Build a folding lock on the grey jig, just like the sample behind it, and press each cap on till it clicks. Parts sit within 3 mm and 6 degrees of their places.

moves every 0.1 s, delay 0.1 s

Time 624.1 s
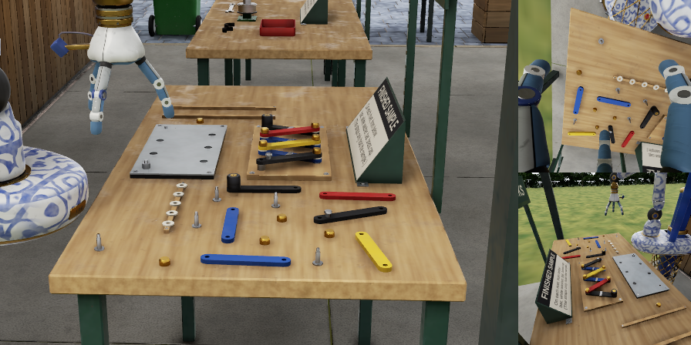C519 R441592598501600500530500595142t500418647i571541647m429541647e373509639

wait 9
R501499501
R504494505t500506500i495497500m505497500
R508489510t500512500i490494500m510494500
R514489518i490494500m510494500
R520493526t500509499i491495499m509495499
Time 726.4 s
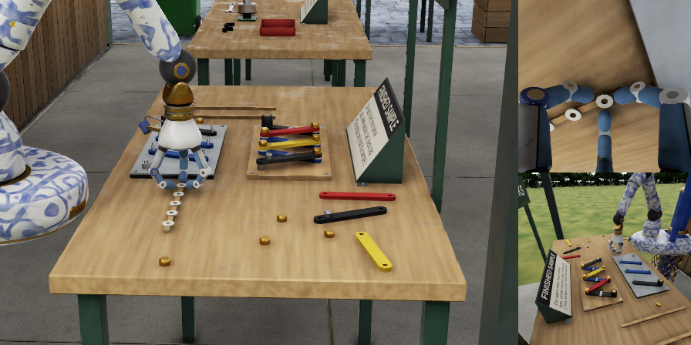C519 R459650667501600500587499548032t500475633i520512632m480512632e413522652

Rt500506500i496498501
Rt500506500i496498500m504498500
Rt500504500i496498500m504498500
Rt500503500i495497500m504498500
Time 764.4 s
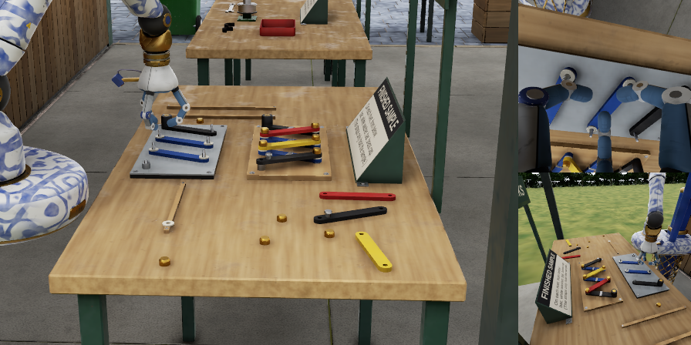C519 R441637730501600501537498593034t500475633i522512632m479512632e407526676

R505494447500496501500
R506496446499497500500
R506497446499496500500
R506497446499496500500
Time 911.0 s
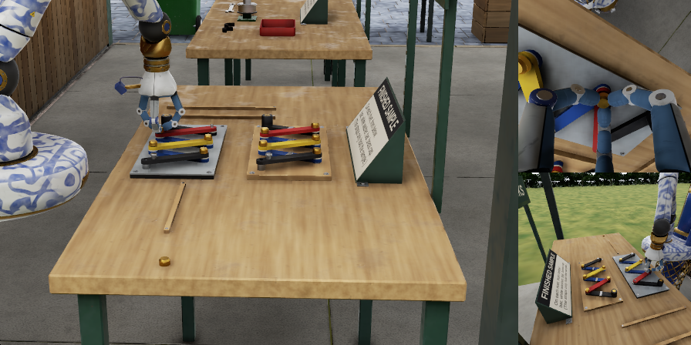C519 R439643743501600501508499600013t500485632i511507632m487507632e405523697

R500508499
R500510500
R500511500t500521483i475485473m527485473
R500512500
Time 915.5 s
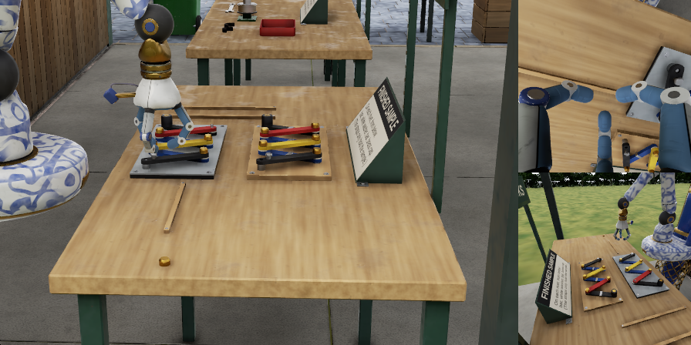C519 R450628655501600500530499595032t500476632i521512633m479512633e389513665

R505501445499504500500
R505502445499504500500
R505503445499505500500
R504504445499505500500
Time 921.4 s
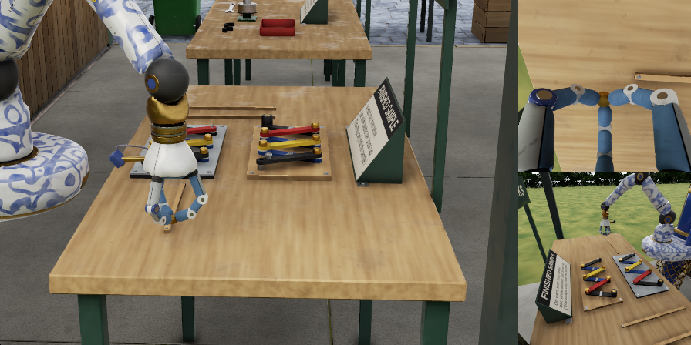C519 R461639604501600499548500588013t500484632i513507632m489507632e409528643

R506493554
R506494554i480489482m519490483
R505494553t500514490
R505495553i479488481m520489482
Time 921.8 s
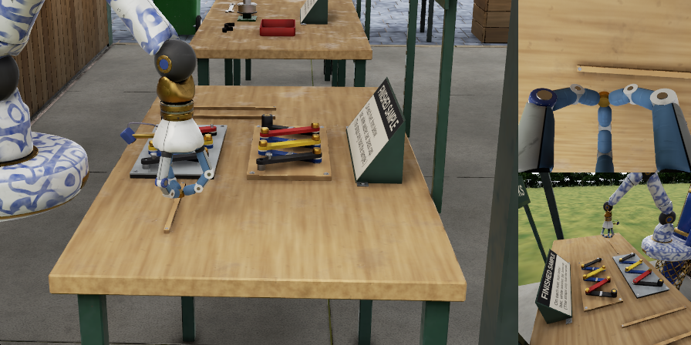C519 R463637625501600499548500588013t500484632i513507632m489507632e406523651

R505495554
R506496554t500515489i478487479m521489481
R506496554
R505497553t500516488i477487478m522488479
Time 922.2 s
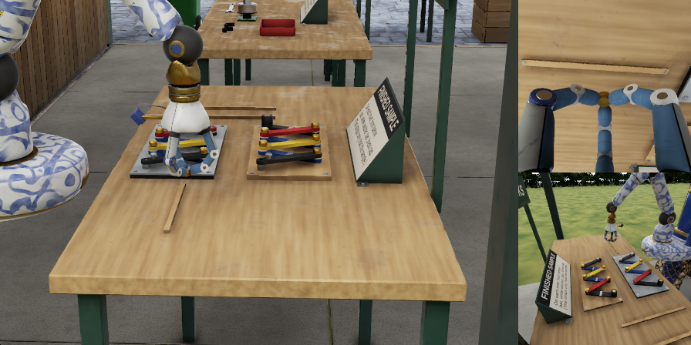C519 R464635651501600499548500588013t500484632i513507632m489507632e404519664

R505497553t500517488i476487477
R506498554t500517487i476487476m523487478
R506498554
R505498554t500518486i475486474m524487476
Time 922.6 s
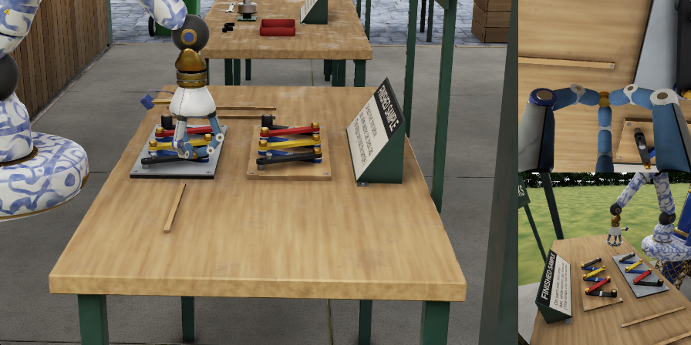C519 R466634675501600500548500588013t500485632i513507632m489507632e404519672

R505498554
R506499553t500519486i474485473m525486475
R506500553t500519485i473485472m525486474
R506500554
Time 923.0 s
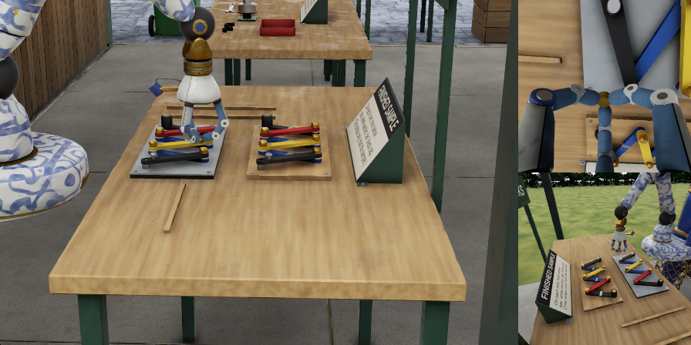C519 R467634699501600500548500588013t500485632i513507632m489507632e406520680

R505500554t500520484i473485471m526486472e507508525
R505501554
R505501554
R506502553
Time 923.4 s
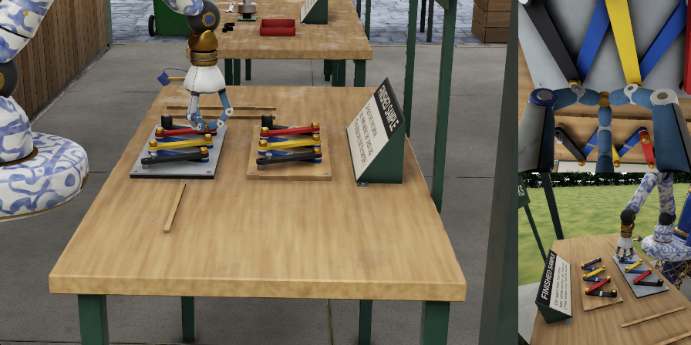C519 R468634719501600500548500588013t500485632i513507632m489507632e408523689

R505503552
R505504549
R505504544
R504505537501500499500
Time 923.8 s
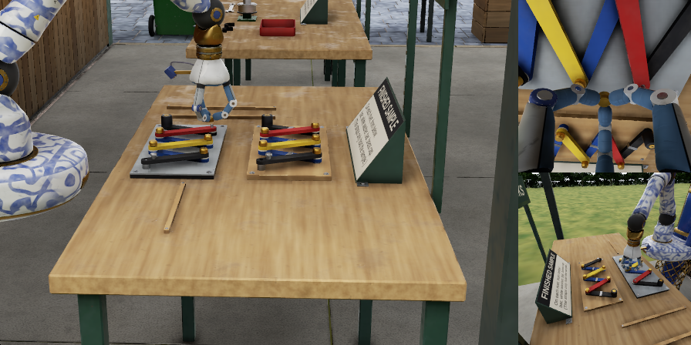C519 R470635741500600500548500588013t500485632i513507632m489507632e413530700

R503506530
R502506521
R502507514
R501505507
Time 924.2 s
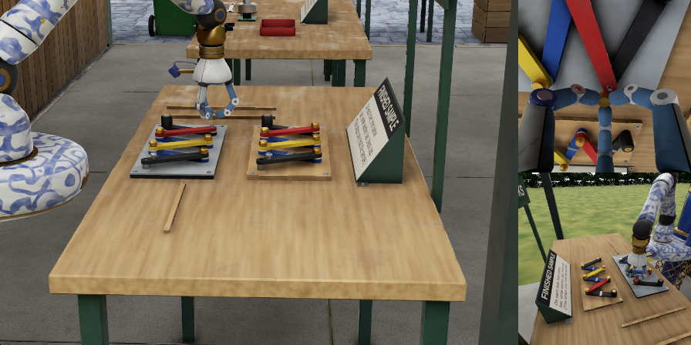C519 R470638754501600501548499588013t500485632i513507632m489507632e416537708

R500502503
hold
hold
hold
R499502499
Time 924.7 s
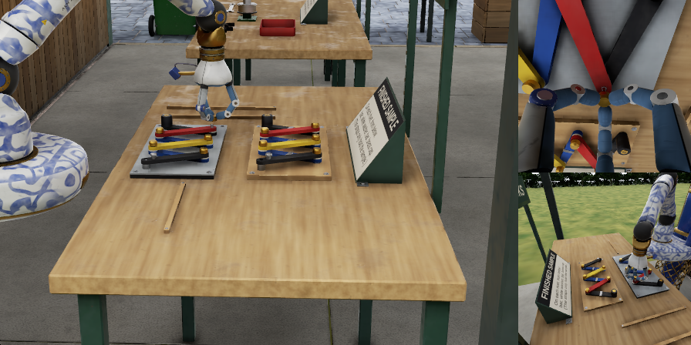C519 R470639755501600501548499588013t500485632i513507632m489507632e416537708

R498504499
R498504499
R499504499
R499504500
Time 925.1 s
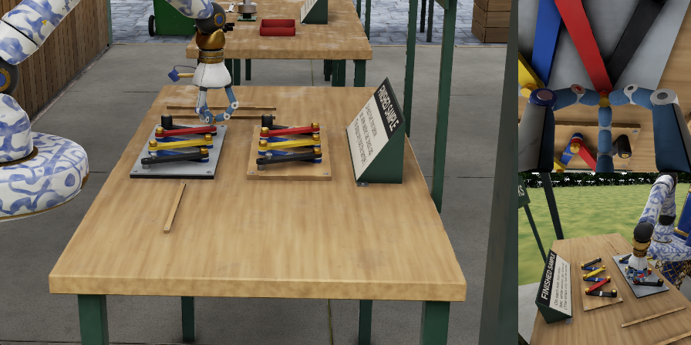C519 R470640754501600501548499588013t500485632i513507632m489507632e416537708

R500504500
R500504500
R500505499
hold
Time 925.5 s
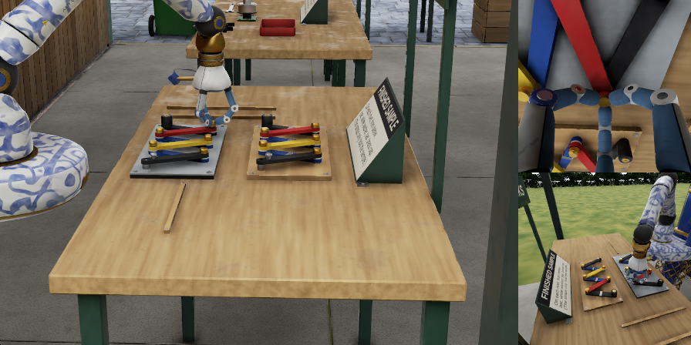C519 R470642755501600501548499588013t500485632i513507632m489507632e416538709

hold
R500501500
Rt500519485i472485470
hold
R500502500
hold
R500503500
hold
R500505500
R500506500
R500508500
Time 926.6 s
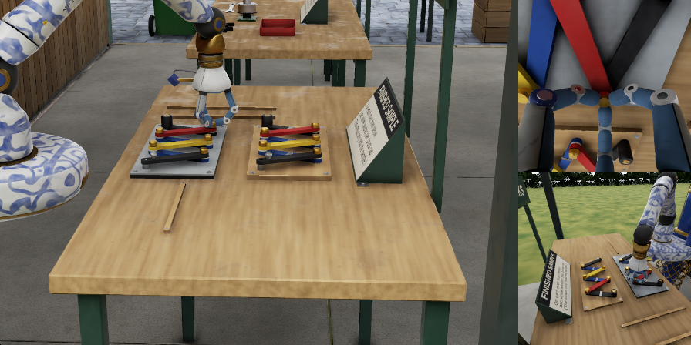C519 R470643754501600501548498588013t500485632i513508632m489507632e417538709

R500511500
R500512500t500520484i473484473m525484473
R500513500
R500513500499500501500
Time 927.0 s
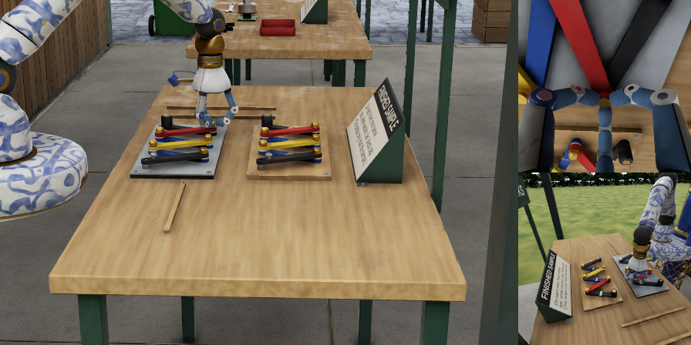C519 R470643755502600502548498588013t500485631i513508632m489507632e417538709

R500512499
R500508499
R500504499
R500501499
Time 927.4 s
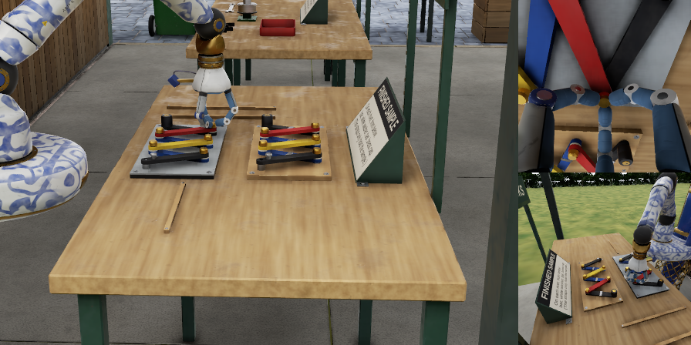C519 R470643755501600501548498588013t500485631i513508632m489507632e417539709

R500498499
R500497499
R500496500
R500496500
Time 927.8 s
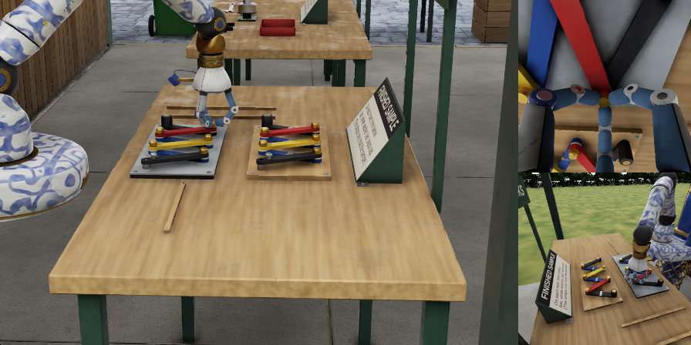C519 R470643754501600501548499588013t500485632i513507632m489507632e417538709

hold
hold
hold
R500502500t500511493i484491488m515491488
R500505500t500501500i499500500m501500500
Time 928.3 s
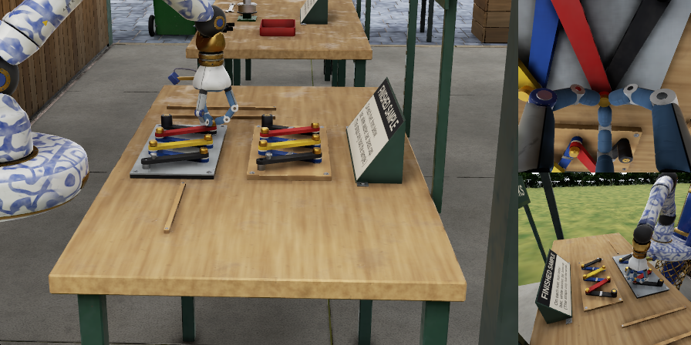C519 R470642754501600501548499588013t500485632i513507633m489507632e417538709

Rt500499500i501500500m499500500
Rt500498500i502501500m498501500
Rt500497500i502501500m498501500
Rt500497500i503502500m497502500
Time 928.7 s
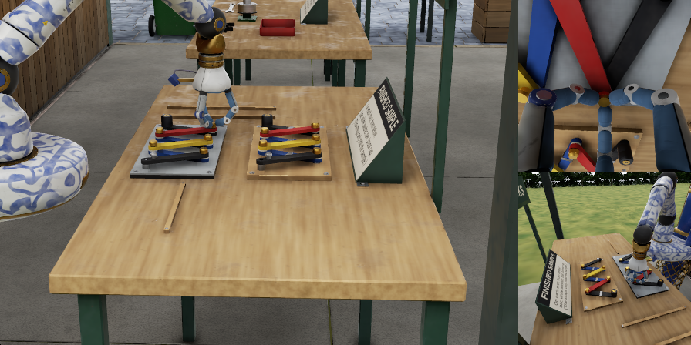C519 R470643754501600501548499588016t500483632i514508633m488507632e417538709

Rt500492500i508504500m492504500
Rt500494500i506504500m493504500
Rt500496500i504502500
hold
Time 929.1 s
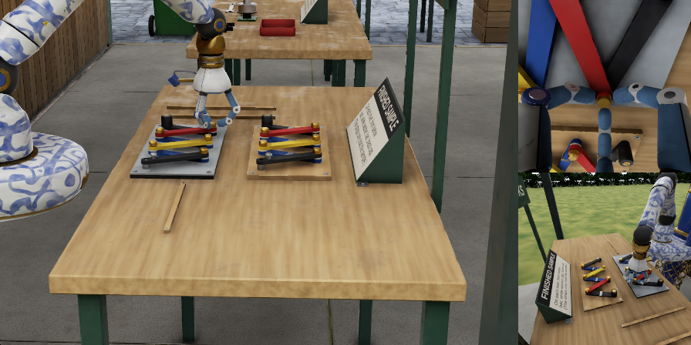C519 R470643754501600501548499588030t500476632i520512633m481511632e417539709

R500499500
R500492500
R500484500
R500476499
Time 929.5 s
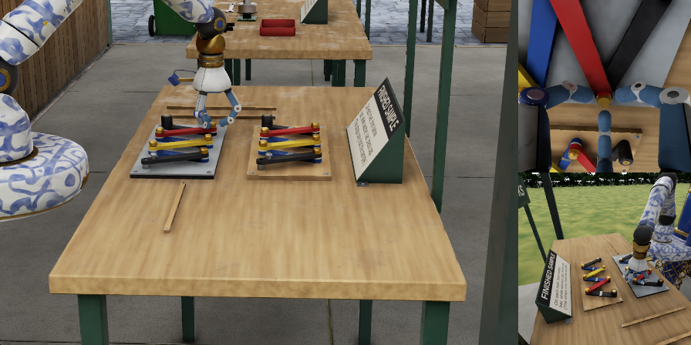C519 R470641754501600501548499588031t500476632i520512633m480512633e416537708

R500470499
R500465500
R500464501
R500466501
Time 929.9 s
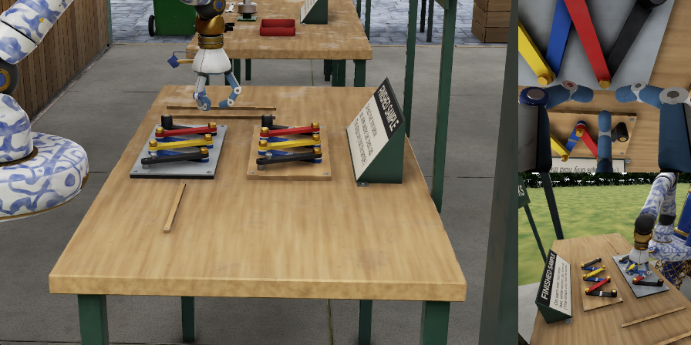C519 R470630754501600501548499588031t500476632i520512633m480512633e413533706

R500470500
R500477500
R500482500
R500490500
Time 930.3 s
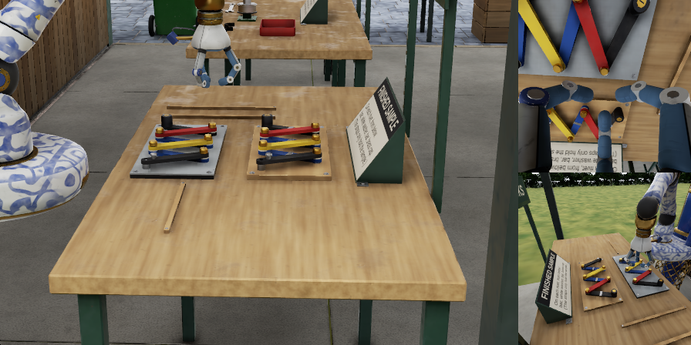C519 R470616754501600501548499588031t500476632i520512633m480512633e410530704

hold
hold
hold
hold
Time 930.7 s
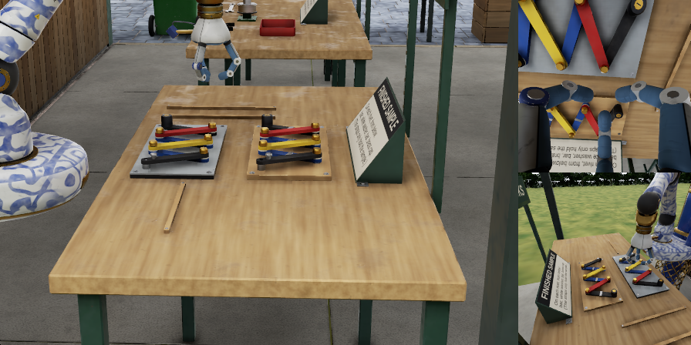C519 R470614754501600501548499588031t500476632i520512633m480512633e410529704

hold
hold
hold
hold
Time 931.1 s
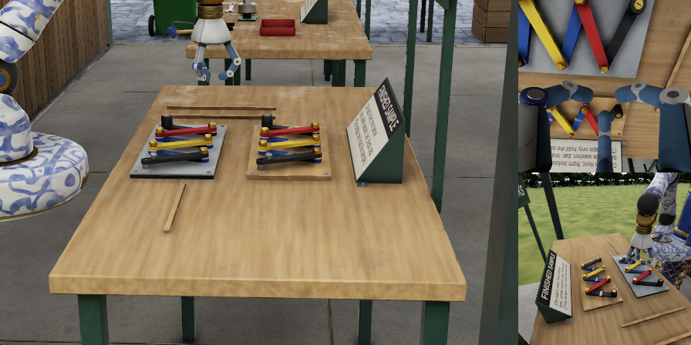C519 R470614754501600501548499588031t500476632i520512633m480512633e410530704

hold
hold
hold
hold
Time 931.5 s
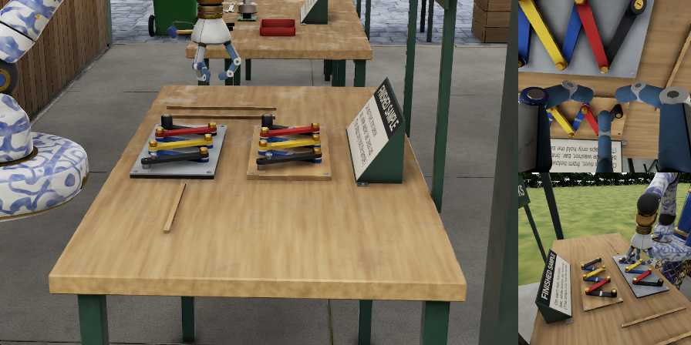C519 R470614754501600501548499588031t500476632i520512633m480512633e410530704

done
